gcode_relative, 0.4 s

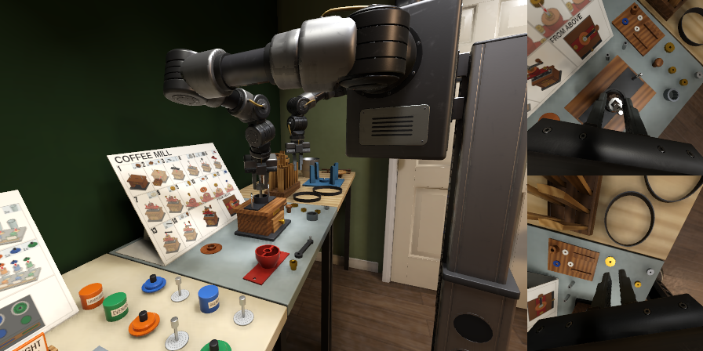R 511 -311 1032, 0 0 -100, -78 -63 0, 15. L 488 18 1021, 28 -30 -91, -74 -67 0, 30. Base. Camera -33 698 1227, 58 -79 -19, -81 -59 -4

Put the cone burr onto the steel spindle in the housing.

T2 G91 G1 X0.2 Y0.1 Z-18.4 A0.0 B0.0 C0.0 S20.7
